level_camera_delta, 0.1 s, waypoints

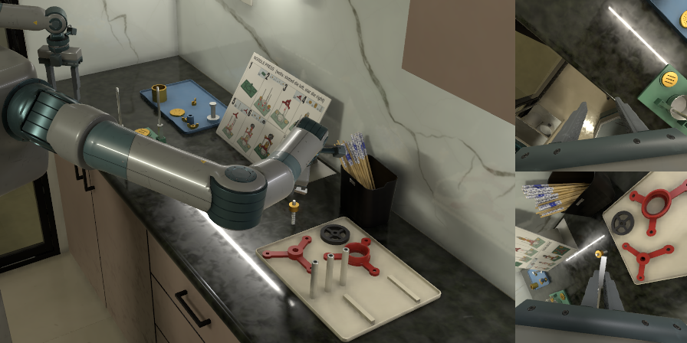R 94 966 1511, -12 85 52, -11 51 -85, 11. L -616 1000 2102, 0 100 1, 99 0 -15, 67. Base. Camera 1140, 1 52 85, 100 -1 0

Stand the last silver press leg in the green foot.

R427499564509511520489 L500500500500500500500 B500499500
